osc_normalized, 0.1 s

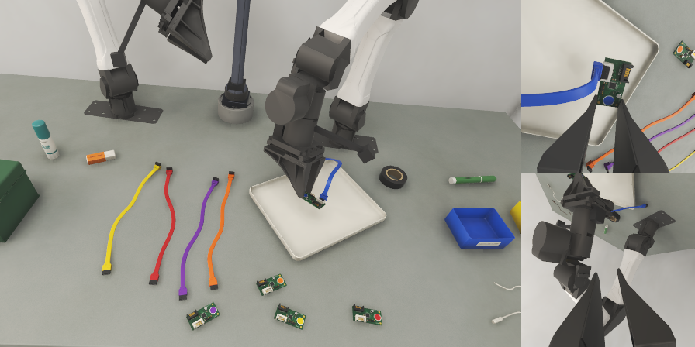R 232 -31 282, -2 84 -54, -71 -39 -59, 21. L 340 190 83, 30 -6 -95, 77 -57 28, 24. Camera 793 104 570, -70 -1 -71, -10 99 9

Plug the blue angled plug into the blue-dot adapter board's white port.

[0.000, 0.000, 0.000, 0.000, 0.000, 0.000, 0.44, -0.038, 0.000, 0.123, 0.015, -0.018, -0.029, 0.49]
